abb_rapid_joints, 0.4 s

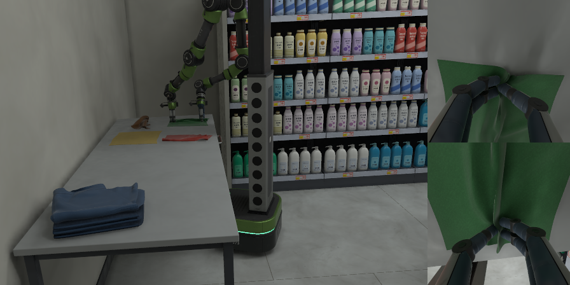R joints -9 -10 78 40 -79 69, 328 -110 818, 0 0 -100, 31 -95 0, 0, tips 0 -8 147, 12 9 147, -12 9 147. L joints -26 28 27 50 -36 98, 520 -49 816, -1 1 -100, 31 -95 -1, 0, tips 0 7 144, 12 -6 145, -12 -6 145. Torso joints 839. Base. Camera -608 2320 1452, 32 -90 -30, -95 -32 -4
T_ROB_R: MoveAbsJ [-9.2,-10.2,78.0,40.4,-78.7,69.0], vmax, fine, tool0;
T_ROB_R: g_MoveTo 0.1;
T_ROB_R: Set_thumb [0.0,-7.8,146.5];
T_ROB_R: Set_index [11.5,9.4,147.1];
T_ROB_R: Set_middle [-11.5,9.4,147.2];
T_ROB_L: MoveAbsJ [-26.1,27.7,27.4,49.9,-36.5,97.8], vmax, fine, tool0;
T_ROB_L: g_MoveTo 0.0;
T_ROB_L: Set_thumb [0.0,7.3,143.7];
T_ROB_L: Set_index [11.5,-6.1,144.9];
T_ROB_L: Set_middle [-11.5,-5.9,145.0];
Set_torso [839.3];
Set_base [0.0,0.0,0.0];

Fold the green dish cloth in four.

T_ROB_R: MoveAbsJ [-9.2,-10.1,77.7,40.1,-78.6,69.0], vmax, fine, tool0;
T_ROB_R: g_MoveTo 0.0;
T_ROB_R: Set_thumb [0.0,-2.9,144.3];
T_ROB_R: Set_index [11.5,1.5,146.5];
T_ROB_R: Set_middle [-11.5,4.2,145.5];
T_ROB_L: MoveAbsJ [-26.1,27.8,27.2,50.0,-36.4,97.6], vmax, fine, tool0;
T_ROB_L: g_MoveTo 0.3;
T_ROB_L: Set_thumb [0.0,-17.1,129.1];
T_ROB_L: Set_index [11.5,12.5,135.3];
T_ROB_L: Set_middle [-11.5,12.8,135.4];
Set_base [0.1,-0.2,0.0];
